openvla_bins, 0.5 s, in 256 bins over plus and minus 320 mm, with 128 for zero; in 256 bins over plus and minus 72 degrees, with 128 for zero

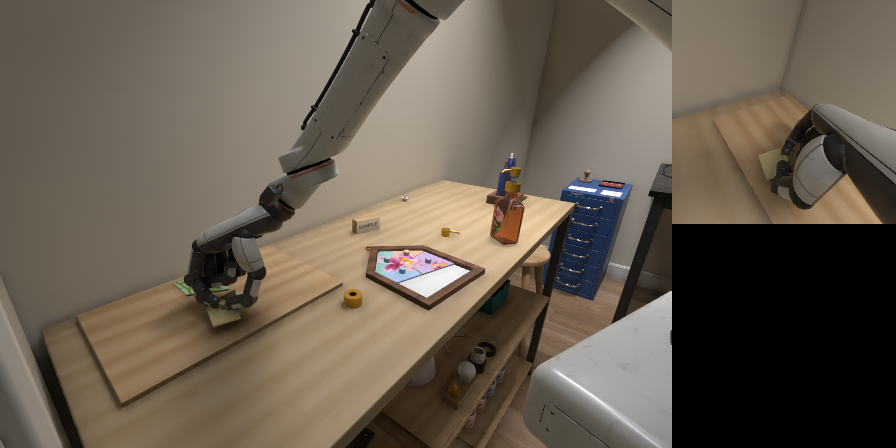R -198 148 602, -7 100 6, -97 -8 23, 2, tips 24 48 154, 26 80 157, 9 62 94, -14 59 84, -31 58 76. Base. Camera 387, -1 -93 -36

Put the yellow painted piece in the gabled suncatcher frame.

162 110 136 127 103 118 0 128 129 128 128 128 128 128 128 128 128 128 128 128 128 128 128 128 128
